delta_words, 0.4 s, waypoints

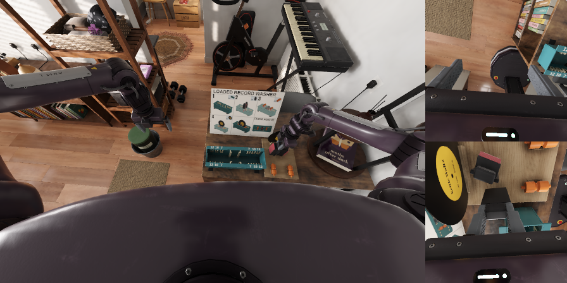R 373 711 338, 0 100 0, -5 0 -100, 31. L -255 554 345, 0 100 0, 100 0 5, 110. Base. Camera 1606, 0 89 45, 100 0 0

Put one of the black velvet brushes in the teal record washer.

R left 38 up 94 near 3 ccw 27 close 31 L near 1 B500500500
